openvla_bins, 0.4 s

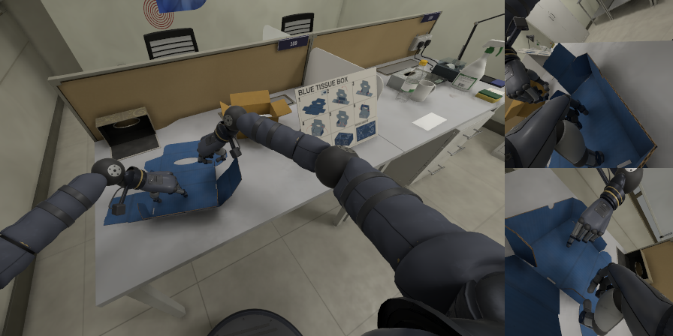R -143 -22 747, 2 47 88, -98 18 -7, 5, tips 17 30 107, 18 58 108, 7 43 74, -10 40 66, -22 39 60. L -279 105 703, -4 52 85, -97 19 -16, 50, tips 13 -2 124, 14 -91 126, 6 -44 73, -9 -41 65, -21 -39 58. Base. Head -12 48. Camera 606, 0 -67 -74

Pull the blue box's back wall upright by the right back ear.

123 128 157 148 144 120 0 128 132 128 129 124 128 128 128 128 128 128 128 128 128 128 128 128 128 128 128 128 138 128 128 128 128 128 128 128 128 128 128 128 128 128 128 128 128 128 128 128 128
